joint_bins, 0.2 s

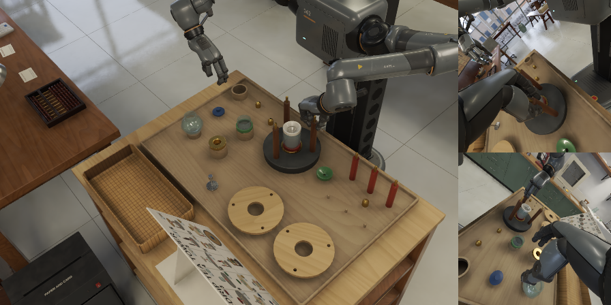R joints 87 71 -62 107 126 -70 -35, 520 -83 229, 0 -1 -100, -1 100 -1, 71, tips 16 3 123, 28 90 125, 6 90 124, -13 40 67. L joints 64 116 -53 132 147 -66 -63, 385 256 166, 0 0 -100, 0 100 0, 11, tips 16 -32 123, 25 -58 125, 6 -59 124, -14 -42 56. Torso joints 544. Base. Camera 1092 943 1173, -33 -57 -75, -81 58 -9

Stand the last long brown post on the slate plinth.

128 128 128 128 128 128 128 188 128 128 128 128 128 128 128 128 128 128 128 128 128 128 128 128 128 128 128 0 126 147 135 129 118 132 128 119 133 128 128 128 128 128 128 128
